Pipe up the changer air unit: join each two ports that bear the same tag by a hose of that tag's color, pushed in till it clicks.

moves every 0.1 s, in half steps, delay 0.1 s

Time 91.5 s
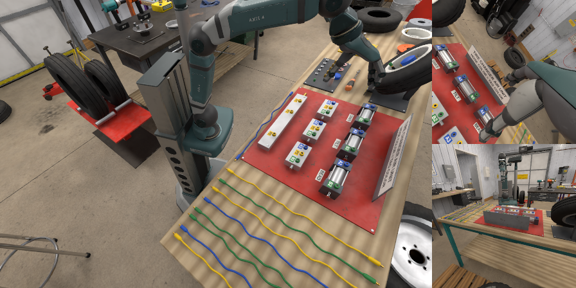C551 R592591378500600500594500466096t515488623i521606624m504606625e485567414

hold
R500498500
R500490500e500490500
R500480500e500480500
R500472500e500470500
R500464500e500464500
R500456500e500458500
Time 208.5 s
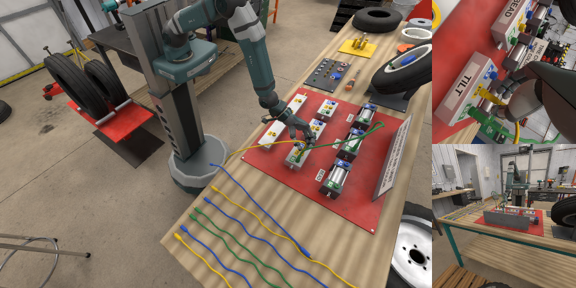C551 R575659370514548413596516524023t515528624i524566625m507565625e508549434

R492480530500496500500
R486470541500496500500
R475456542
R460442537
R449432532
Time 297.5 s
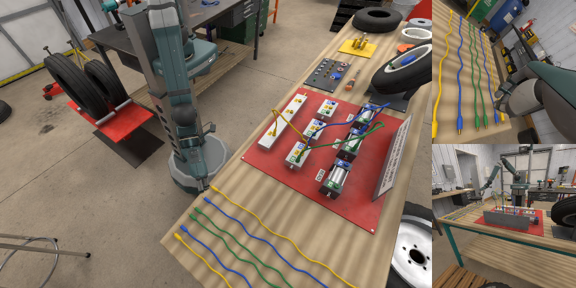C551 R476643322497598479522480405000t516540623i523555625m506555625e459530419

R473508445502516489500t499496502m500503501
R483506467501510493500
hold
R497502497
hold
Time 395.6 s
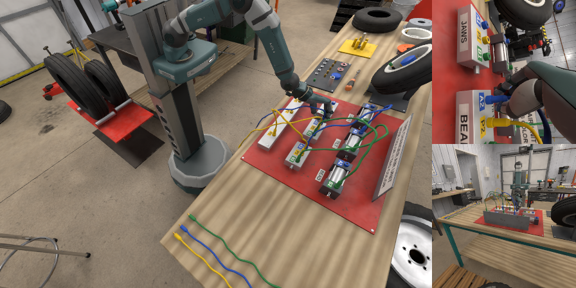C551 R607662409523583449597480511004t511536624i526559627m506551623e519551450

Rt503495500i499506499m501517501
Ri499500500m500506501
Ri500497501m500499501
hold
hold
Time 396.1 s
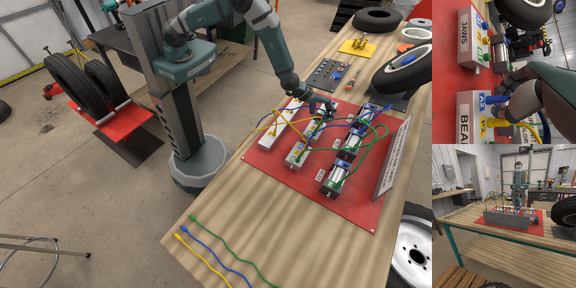C551 R607662409523583449597480512025t515527624i524567625m506568625e519551450

Rt500501501m500499500
hold
R500498500t500498501i500503500m500502500
R496486507500498500500t500498500
R491472516
R479454524500498500500
R465440528500498500500
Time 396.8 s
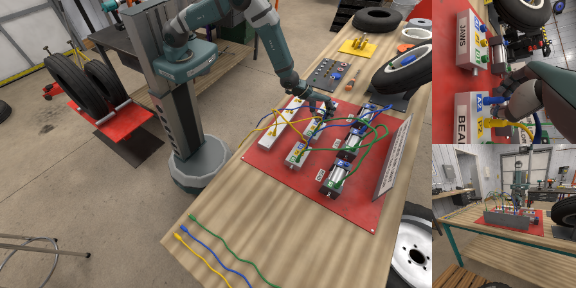C551 R606659411523583449597480512026t515526625i524568626m507568625e518548451

R448426527
R434420522
R426418521
R425420520500502503500
R424438524501500508500
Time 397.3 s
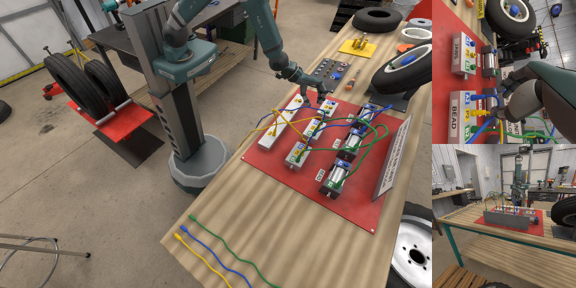C551 R593640418524582449597480513027t515526625i524568626m507568625e506529457

R423464531500496516500
R421502540499490526500
R420534547500486531500
R420552553500482534500
R420556553498480536500
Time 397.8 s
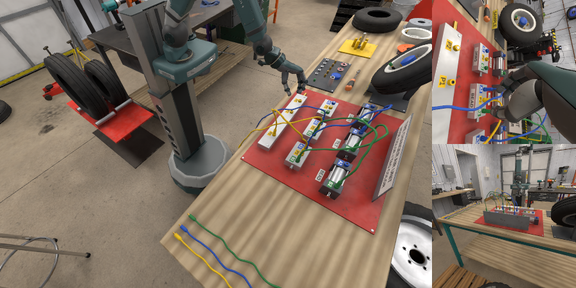C551 R572635427514585449598495519027t515526625i524568626m507568625e492516464

R419554554500480534500
R419554554501480533500
R421554556501478533500
R422556554500476531500
R427564551499476526500
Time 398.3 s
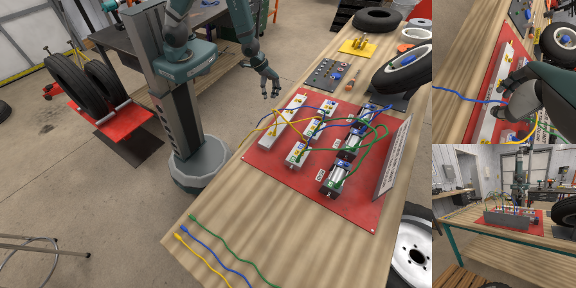C551 R550650442497586450590524537027t515526625i524568626m507568625e492515466

R434574546498478517500
R446582538496482507500
R460586529495486496500
R473590519493492486500
R484590513494496479500
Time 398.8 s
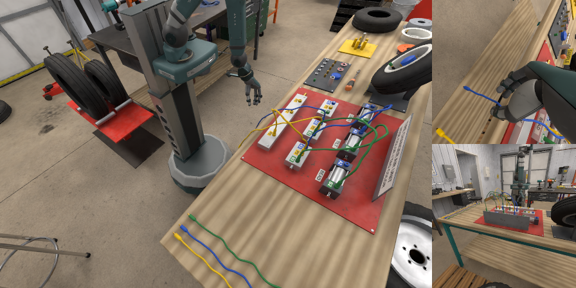C551 R534669452497584446578536551027t515526625i524568626m507568625e506526466

R491592508492498475500
R493590505492498472500
R495584503492500472500
R497576503494500474500
R499558502494500479500
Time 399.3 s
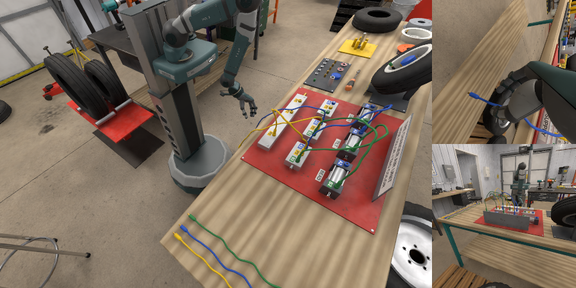C551 R532693454516579441583522551027t515526625i524568626m507568625e526558461

R499538502496500486500
R499520502
R502506501500500497500
hold
R500500500
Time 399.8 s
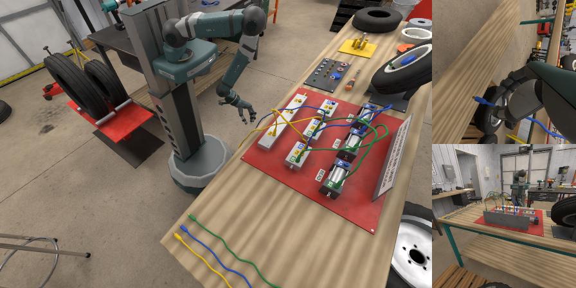C551 R532702454524575439585514550027t515526625i524568626m507568625e530574460

R500502500
R504514495498500499500
R509526492498500496500
R515542489495500493500
R519552487495500490500
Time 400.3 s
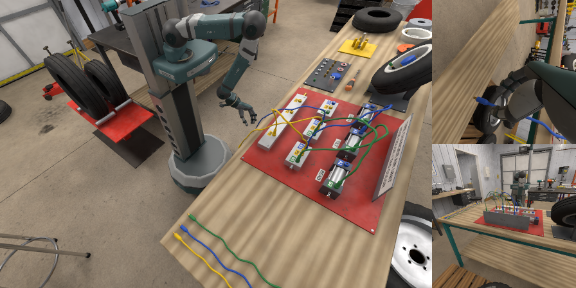C551 R533706453526574438586513550027t515526625i524568626m507568625e530578459

R519552484494500492500
R520542480495502493500
R517526477498504496500
R514512478498506499500
R511504481500504500500
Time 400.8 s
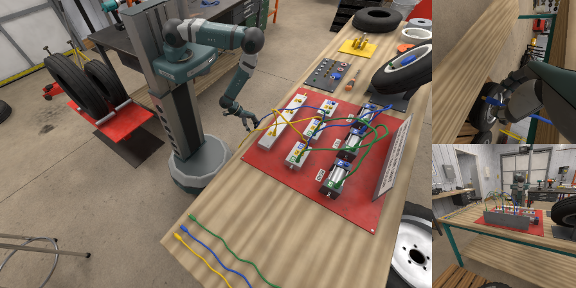C551 R538716447529570434587509548027t515526625i524568626m507568625e530591457

R509502487500504500500
R504502493
hold
hold
Rt500506500i499493500m500495500
hold
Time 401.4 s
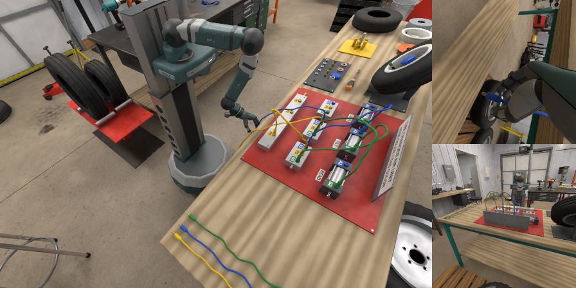C551 R539717445527570434588509546027t515526625i524568626m507568625e529591455

Rt500506500i500493500m500495500
Rt500505500i500493500m500495500
Rt500505500i500493500m500495500
Rt500505500i500493499m500495500
Rt501500500i500498499m500494500
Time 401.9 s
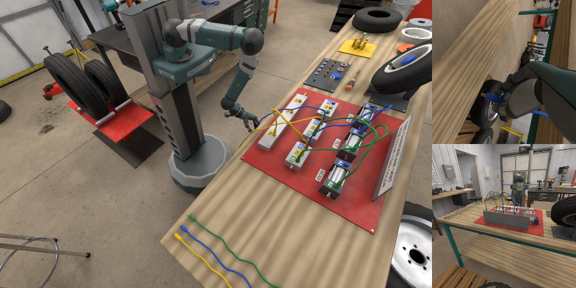C551 R539717445527570434588509546010t515534625i524558626m507560626e529591455

Rt501500499m500494500
Rm500494500
Rt501506499i499497499m500499499
Rt501512497i499494498m499498498
Rt502517495i498491497m499496497
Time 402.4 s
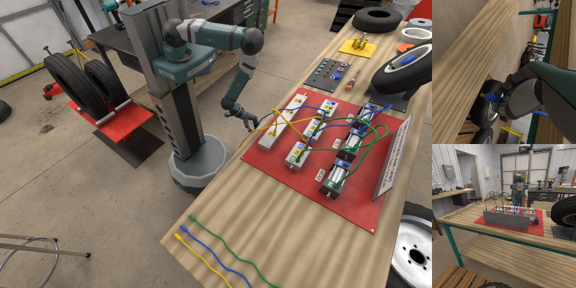C551 R539717445527570434588509546006t515533624i524557626m507552625e529591455

Rt502517494i498490497m499495497
hold
hold
hold
hold
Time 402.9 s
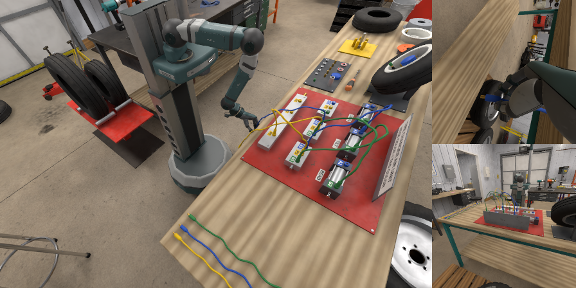C551 R539717445527570434588509546002t514537624i524557626m506552624e529591455

hold
hold
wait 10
R500474500502500504500
R500446500504500511500t504519493i497488495m500494497
R500416500504500517500t504520493
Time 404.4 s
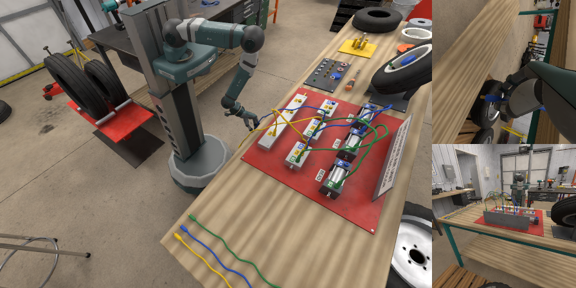C551 R539713445526571434588511546002t513537624i525557626m506552624e529588455

R500398500507500519500i497487495
R500388500506500521500
R500386500507500522500
R500384500507500522500
R500386500507500522500
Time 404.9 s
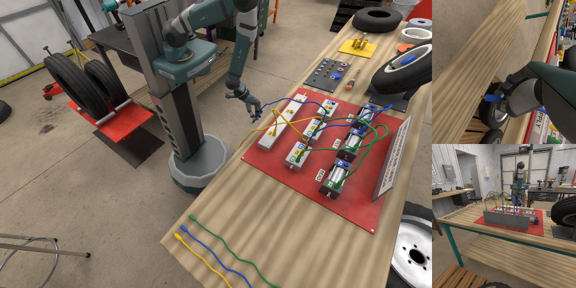C551 R539686446513578439585524548001t513538624i525558626m506552624e523552457

R500386497506500521500
R502386494506502518500
R507388485505504512500
R513390479503508505500
R518392470500510494500
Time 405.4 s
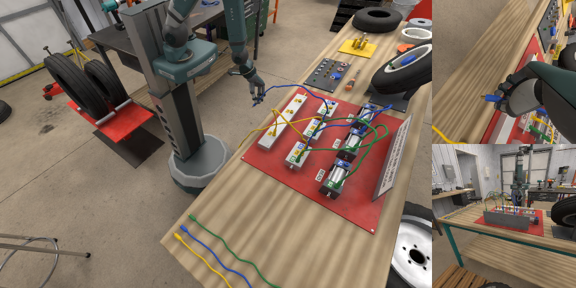C551 R539657444500582443581533548001t513538624i525558626m506552624e498519465

R521396463499512486500
R526402454495514478500
R531406448494516474500
R533410444492516469500
R534412442490516468500
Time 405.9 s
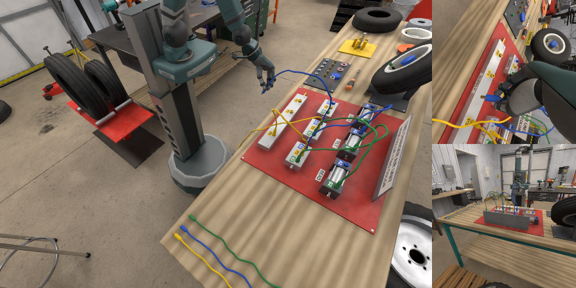C551 R547630434507580440591520537001t513538624i525558626m506552624e476507470

R539418439492514469500
R545422436492514472500
R549430431491512477500
R552436426491512479500
R558444426493510484500
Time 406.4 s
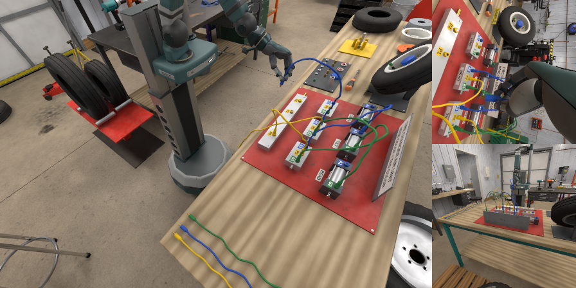C551 R559609417518572433597498524001t513538624i525558626m506552624e468505471

R562450424493508486500
R565458421495508488500
R566464420495508490500
R569472419494506492500
R570480418495506493500
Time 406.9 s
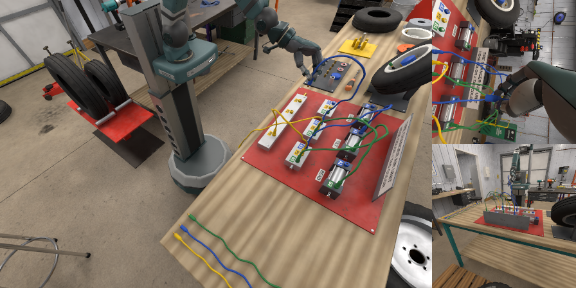C551 R576597396520567429598489517001t513538624i525558626m506552624e476508464

R572494416495506493500
R570510415495504493500
R567530418495504496500
R561546423497504497500
R556562429497504497500
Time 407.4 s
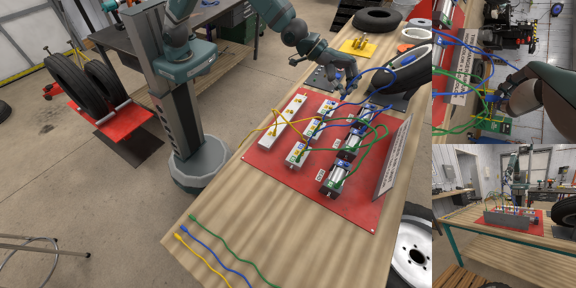C551 R594599374519564426598485512001t513538624i525557626m506552624e491520452

R550574432498504496500
R546582437498504499500
R542586444498502499500
R532584456498502499500
R523580467
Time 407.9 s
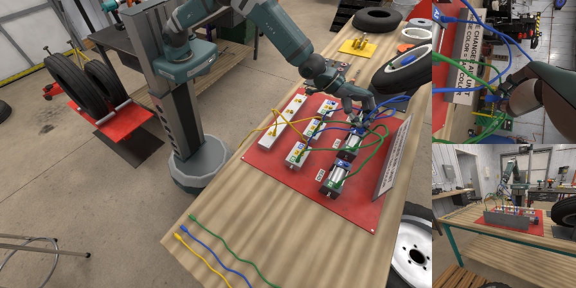C551 R606619357517563424598484509001t513538624i525557626m506552624e506541439

R515574476
R511570484500500500500
R506568490
R504566493
R502562494498500499500
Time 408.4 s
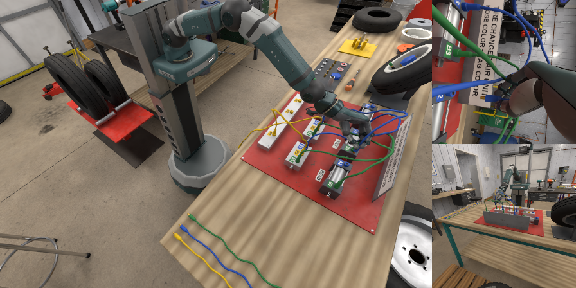C551 R609637352516563424598484508001t513538624i525557626m506552624e512558433

R502556494
R501542496
R501528496
R501514498
hold
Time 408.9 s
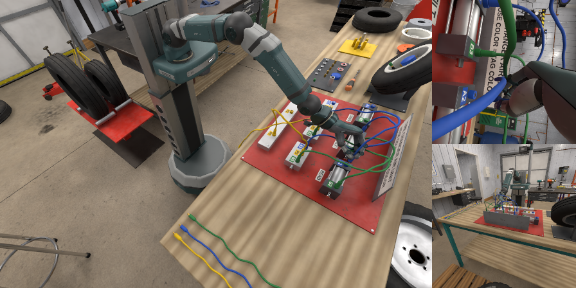C551 R609649350516563424598484508001t513538624i525557626m506552624e514568430

hold
hold
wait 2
R498492499
R497484497
R489480488500502500500
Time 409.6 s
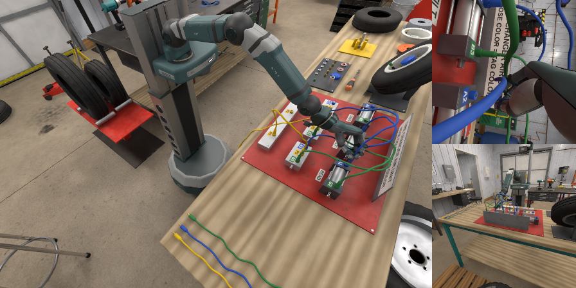C551 R610649350517563424598484508001t513538624i525557626m506552624e514568430

R483482477500504500500
R479486472501506498500
R481490473
R483494480500504500500
R489496485
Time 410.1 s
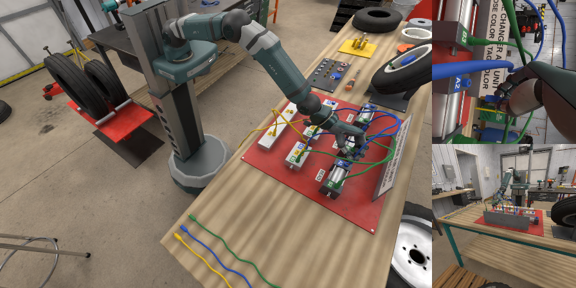C551 R606644345514563424598483504001t513538624i525557626m506552624e512566429

hold
R497500497
hold
R498500499
hold
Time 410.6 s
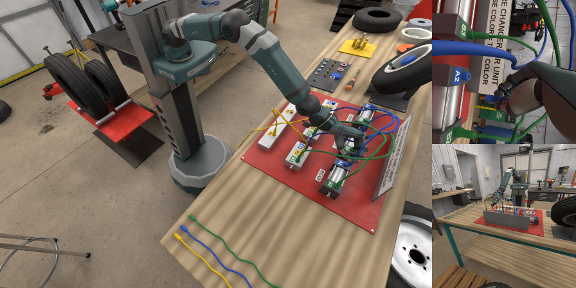C551 R604644344513563423599483503001t513538624i525557626m506552624e511565428

hold
R505504507
R510508516503500497500
R516514524505498497500
R521516528505498497500
R520516525504498495500
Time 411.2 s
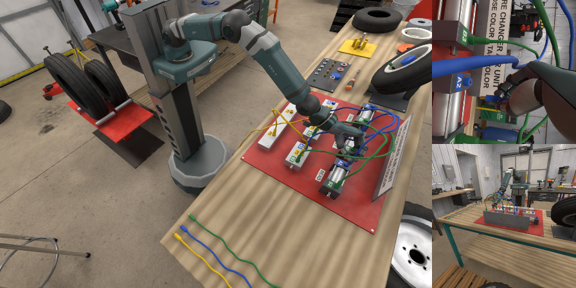C551 R606646346515564425598482504001t513538624i525557626m506552624e512566429

R514516520503498497500
R507514511
R502510504
R500508500
R500506500
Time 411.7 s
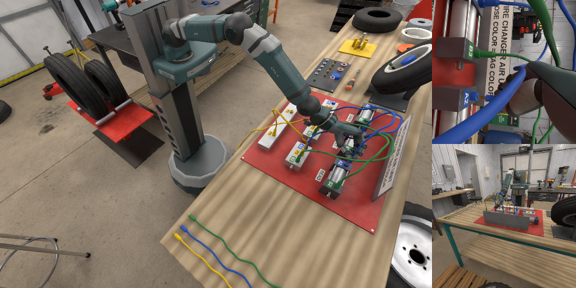C551 R609650351517565426598480504001t513539624i525557626m506552624e514569430

R500504500
R500504500
R500508500
R500512500
hold
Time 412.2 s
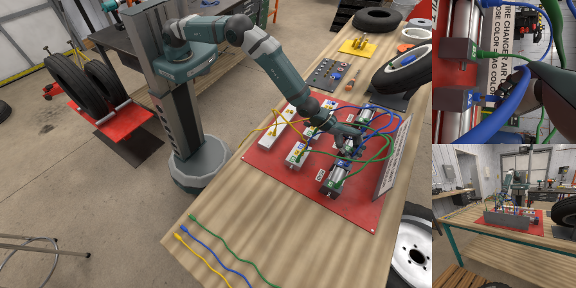C551 R609651351517565426598480504001t513539624i525557626m506552624e514570430

hold
hold
hold
hold
R498506499t505524490i496484494m499491496
R498512499t505525489m499491495
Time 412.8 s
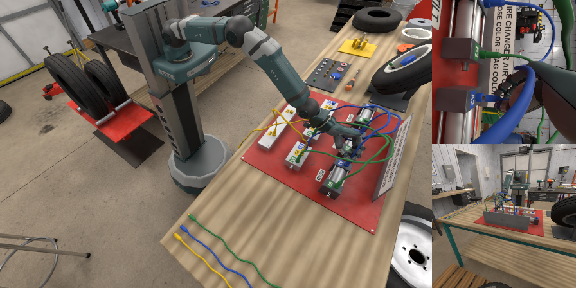C551 R609652351517565426598480504001t513539624i525557626m506551624e515571430

R500518500t505525489m500491495
R500520500i496483493
R500526500t506525489
R500532500502500501500
R498536499
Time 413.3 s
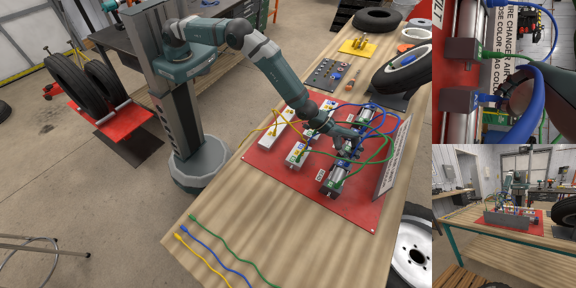C551 R609654351517565426598479504000t512539624i525557626m507550623e515573430

R497538500
hold
hold
hold
hold
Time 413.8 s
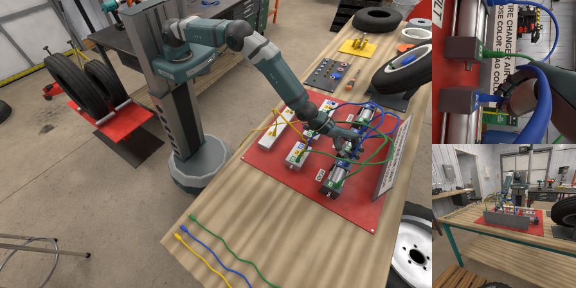C551 R610654350518564425597478504000t510540623i524557626m507549622e515574430

hold
hold
R497520503t507523490i496484494m499493498
R497506503t507522491i496485494m499494498
R497500503t507521492i497485495
R497496503
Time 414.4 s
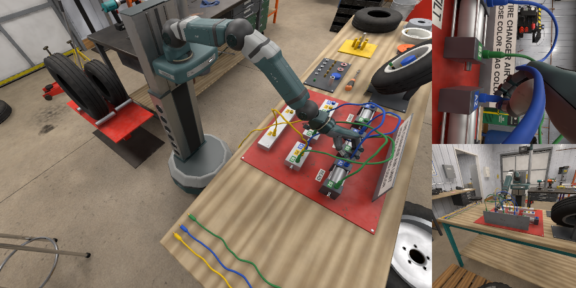C551 R610654350517565426598479504000t511540623i524557626m507549623e515573430

hold
hold
R497498503
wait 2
Rt506521492
Rt505513495i496491496m499498499
Rt504500499i499500498m500508501
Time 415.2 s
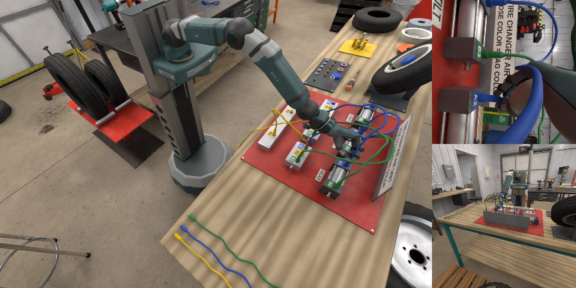C551 R610654350517566426598479504000t512540624i526557627m507550623e515572430

Rt504490500i499508499m501515502
Rt504488501i500508499m501516502
Rt503488501i499507499m499511501
Rt501495500i499503499m499504500
R500500497t500499500i499500500m499500500
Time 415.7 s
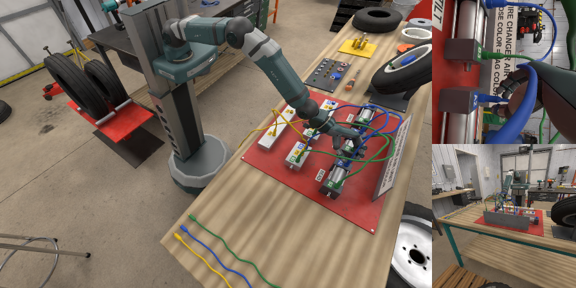C551 R609654351517566426598480504023t516528624i525566625m507566625e515572430

hold
hold
R499498502t499498500i500502501m500502500
R497490510i500503500
R493478523500498500500
R486458535
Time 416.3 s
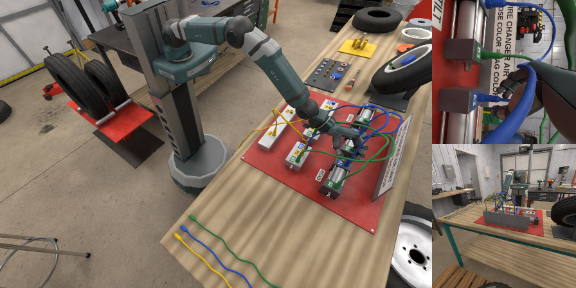C551 R609653351517566426598480504026t515526624i524567626m506567625e515570430

R476440540500498500500
R464422535
R456408530
R451402529
R450400528
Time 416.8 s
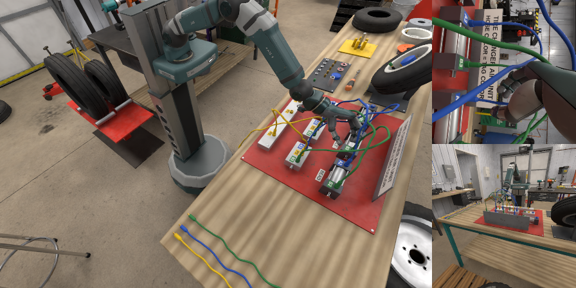C551 R602636361518565426598479506027t515525624i524568625m506568625e509549436

R451398526
R451394526
R447394528503502500500
R445398527504504498500
R436410513507508498500
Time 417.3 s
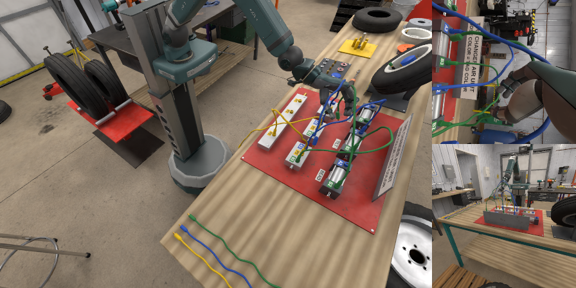C551 R589610368518565426598480505028t515525624i524568625m506568625e496526446

R425424499510512498500
R412442480514518496500
R405460463516524493500
R404480449518528492500
R403492441519530490500
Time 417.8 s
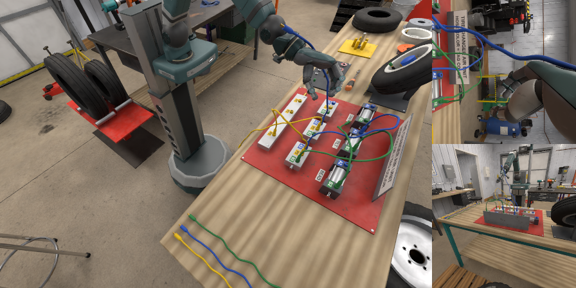C551 R568592367511571430597476491028t515525624i524568625m506568625e479512454

R401498437519532490500
R400498435519532490500
R400500435518532489500
R401504437515532489500t500506500i500496500m500495500
R401514437515532489500
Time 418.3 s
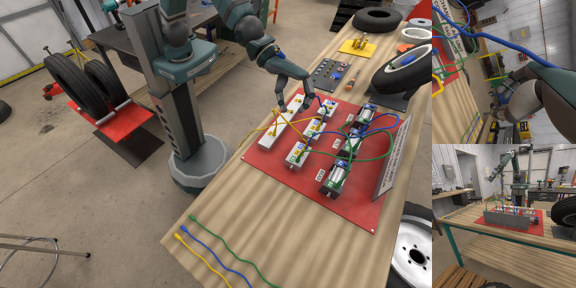C551 R543591352501581442587471460028t515525624i524568625m506568625e470510452

R403524438515532489500i500495500m500495500
R406536441513532488500t500504500i500495500m500495500
R409546443513530488500t500504500i500495500m500495500
R414558447512528489500t500504500i500495500m500495500
R416564447510528488500t500504500i500495500m500496500
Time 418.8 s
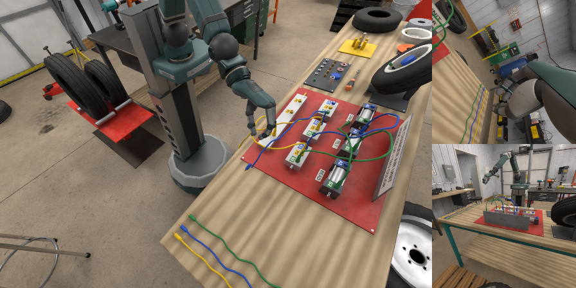C551 R519599337496589454568469434013t515533624i524561625m506560625e466512445

R418566448508528488500t500503499i500498499m500498499
R418566451509526489500t501510497i499496499m500495498
R420566452509526489500t500503499i499498500m500498499
R420568452508526488500t501508497i499495499m500495498
R418568451508526488500t501513495i499493497m499494497
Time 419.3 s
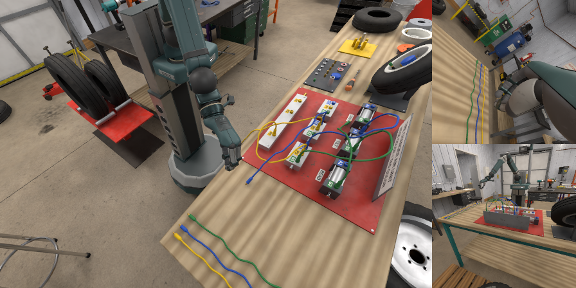C551 R498617325496593464546470417000t516541623i523556625m506554624e464520431

R418568451508526488500t500495501i501502500m500502501
R420568452508526488500t500496502i500502501m500502502
R420568455506526487500t500495502i500501501m500502501
R426562458505524488500t500502500i500498500m500499500
R433554461503520490500t499498501i500501500m500502500
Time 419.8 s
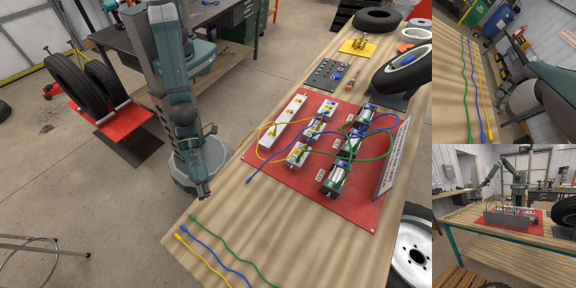C551 R478635312499596472521472406000t516540623i523555625m506554625e458532417

R448542471504516493500m500502501
R464528480502512494500
R481512492
R491504498t500499500
R497500500
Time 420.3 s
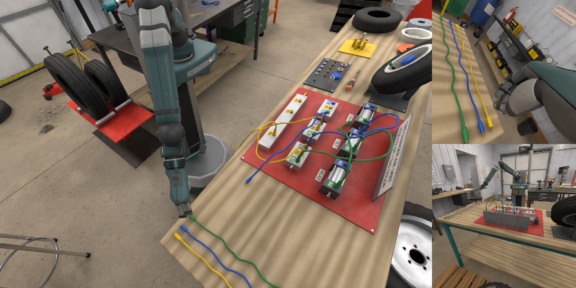C551 R466645306502597474507474404003t515538624i523556625m506556625e454541410

hold
R503500497
R518510489500498500500
R535522475500494500500
R555536457500492500500
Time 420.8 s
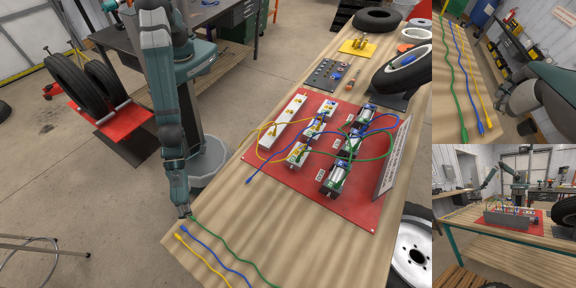C551 R467646305502597474508474404004t515537624i523556625m506556625e455542409

R570544446500490500500
R577548444500490500500
R578548443500490500500
R578550443498490499500
R572554446498492499500
